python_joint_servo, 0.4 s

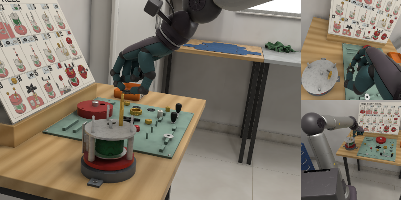R joints -26 17 -50 102 16 28 21, 565 -142 133, 18 18 -97, 70 -71 0, 9, tips 18 30 107, 18 63 108, 6 45 65, -10 42 58, -22 41 53. Torso joints 520. Base. Camera 588 554 339, -10 -95 -29, -99 8 8
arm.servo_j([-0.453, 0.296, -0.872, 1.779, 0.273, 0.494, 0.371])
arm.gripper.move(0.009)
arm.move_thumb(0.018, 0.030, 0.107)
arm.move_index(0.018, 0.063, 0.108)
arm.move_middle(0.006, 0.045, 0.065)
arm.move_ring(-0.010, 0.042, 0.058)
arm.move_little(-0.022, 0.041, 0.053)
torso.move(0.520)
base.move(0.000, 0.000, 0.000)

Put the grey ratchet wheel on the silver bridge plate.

arm.servo_j([-0.866, 0.477, -1.255, 1.697, 0.081, 0.695, 1.015])
arm.gripper.move(0.000)
arm.move_thumb(0.018, 0.033, 0.105)
arm.move_index(0.019, 0.059, 0.106)
arm.move_little(-0.021, 0.041, 0.052)
